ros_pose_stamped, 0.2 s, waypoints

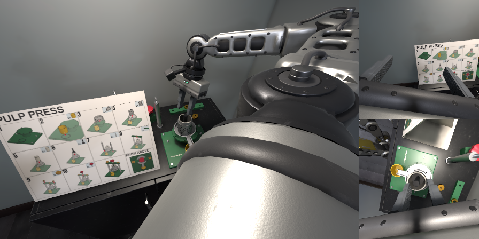R 283 -413 185, 6 23 -97, 98 -22 1, 36. L 424 150 424, 69 -61 -39, -72 -63 -30, 110. Base. Head -57 47. Camera 82 -67 551, 37 -57 -73, -84 -54 0
right_pose: {position: {x: 0.2828, y: -0.4125, z: 0.1849}, orientation: {x: -0.776, y: -0.620, z: -0.095, w: 0.070}}
right_gripper: {position: 0.0358}
left_pose: {position: {x: 0.4236, y: 0.1501, z: 0.4240}, orientation: {x: 0.722, y: -0.416, z: 0.542, w: 0.106}}
left_gripper: {position: 0.1100}
base: {forward: 0.0000, left: 0.0000, turn_left: 0.000}
head: {pan: -0.998, tilt: 0.819}

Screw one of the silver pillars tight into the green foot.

right_pose: {position: {x: 0.3211, y: -0.4082, z: 0.2050}, orientation: {x: -0.729, y: -0.676, z: -0.081, w: 0.074}}
right_gripper: {position: 0.0308}
left_pose: {position: {x: 0.4246, y: 0.1498, z: 0.4235}, orientation: {x: 0.722, y: -0.416, z: 0.542, w: 0.106}}
